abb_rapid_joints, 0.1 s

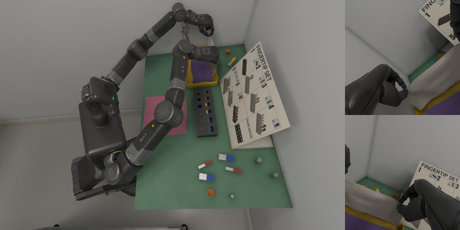R joints 128 -14 -93 43 59 -76 88, 723 124 164, 38 15 -91, 87 -39 30, 0, tips 16 40 122, 16 56 124, 7 45 63, -10 43 56, -22 42 51. L joints 114 32 -61 45 77 -64 -14, 792 301 164, 32 -3 -95, -88 37 -30, 0, tips 17 -41 122, 17 -55 124, 7 -45 63, -10 -43 56, -22 -42 51. Torso joints 115. Base. Camera 361 -442 846, 5 46 -89, 92 -38 -14
T_ROB_R: MoveAbsJ [128.1,-14.0,-92.6,43.3,58.5,-76.5,87.7], vmax, fine, tool0;
T_ROB_R: g_MoveTo 0.0;
T_ROB_R: Set_thumb [16.1,40.3,122.4];
T_ROB_R: Set_index [16.3,55.6,123.7];
T_ROB_R: Set_middle [6.5,44.7,62.8];
T_ROB_R: Set_ring [-10.0,42.7,56.2];
T_ROB_R: Set_little [-21.9,41.8,51.3];
T_ROB_L: MoveAbsJ [114.4,32.3,-61.1,45.0,77.5,-63.5,-14.4], vmax, fine, tool0;
T_ROB_L: g_MoveTo 0.0;
T_ROB_L: Set_thumb [16.7,-40.6,122.4];
T_ROB_L: Set_index [17.3,-55.2,124.4];
T_ROB_L: Set_middle [6.6,-44.6,62.9];
T_ROB_L: Set_ring [-9.9,-42.8,56.0];
T_ROB_L: Set_little [-21.9,-41.6,51.0];
Set_torso [114.9];
Set_base [0.0,0.0,0.0];

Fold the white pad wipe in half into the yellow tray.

T_ROB_R: MoveAbsJ [128.0,-14.0,-92.7,43.5,58.4,-76.5,87.9], vmax, fine, tool0;
T_ROB_R: Set_thumb [16.6,51.2,118.3];
T_ROB_R: Set_index [18.0,44.2,119.1];
T_ROB_R: Set_middle [6.4,44.7,63.1];
T_ROB_R: Set_ring [-10.1,42.9,56.1];
T_ROB_R: Set_little [-21.6,41.7,51.2];
T_ROB_L: MoveAbsJ [114.1,32.5,-61.1,45.3,77.5,-63.4,-14.3], vmax, fine, tool0;
T_ROB_L: Set_thumb [16.9,-50.4,118.8];
T_ROB_L: Set_index [18.8,-42.3,119.1];
T_ROB_L: Set_middle [6.6,-44.9,63.7];
T_ROB_L: Set_ring [-9.9,-43.0,56.3];
T_ROB_L: Set_little [-21.6,-41.7,51.3];
Set_base [-0.2,0.0,0.0];
